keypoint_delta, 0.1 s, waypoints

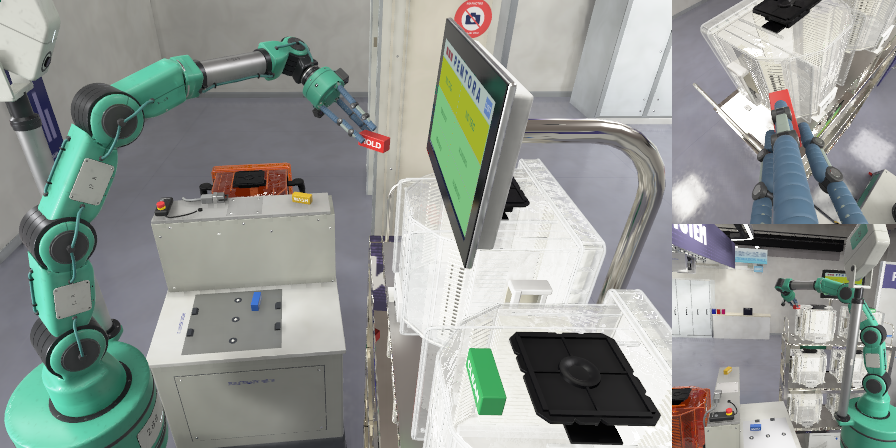R 74 469 1175, 67 53 -53, -33 -43 -84, 34. Camera 988, -1 54 84, 100 1 0

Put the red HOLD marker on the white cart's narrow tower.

R443528540507496531541526586
